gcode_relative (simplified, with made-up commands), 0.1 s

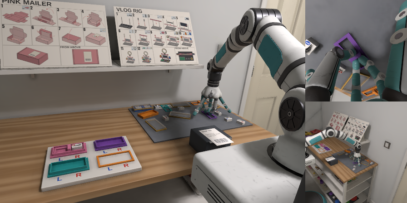R 689 -244 33, 0 0 -100, 100 -9 0, 11, tips 0 -14 147, 108 -35 134, 7 11 147, -8 11 147, -108 -35 134. Base. Camera -149 446 453, 87 -36 -34, -37 -93 4

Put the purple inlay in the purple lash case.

G91 G1 X-2.2 Y9.3 Z13.5 A0.0 B0.0 C1.5 S0.0
